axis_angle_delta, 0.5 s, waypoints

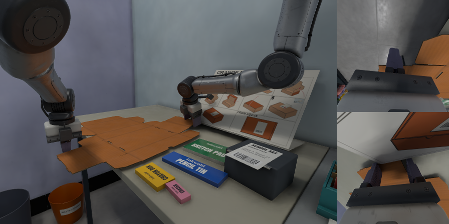R 404 -255 38, 14 -37 -92, -95 21 -23, 62. L 529 249 -2, 7 0 -100, -11 -99 -1, 0. Base. Camera -85 368 260, 70 -67 -23, -69 -72 1

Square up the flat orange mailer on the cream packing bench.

right position: 0.1 0.0 0.1; rotation: 0.15 -0.35 -0.93 3.1; gripper: 2.7
left position: -0.1 -0.1 0.0; rotation: -0.75 0.51 -0.41 0.1
